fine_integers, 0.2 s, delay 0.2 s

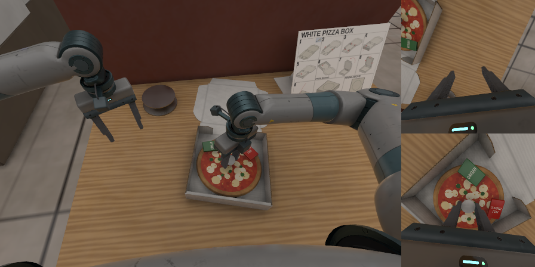R 413 -139 45, -1 0 -100, 52 -86 0, 41. L 491 196 161, -1 0 -100, -44 90 0, 83. Base. Head -6 54. Camera 128 -7 629, 58 -6 -82, -10 -100 0
41320,-13856,4534,-30246,-8433,105,4094,49130,19570,16144,7160,-30536,-29,8313,0,0,0,-978,9508

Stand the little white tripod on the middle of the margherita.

41372,-13835,3659,-30271,-8437,-33,5394,49130,19573,16148,7159,-30539,-45,8313,3,3,-2,-973,9505
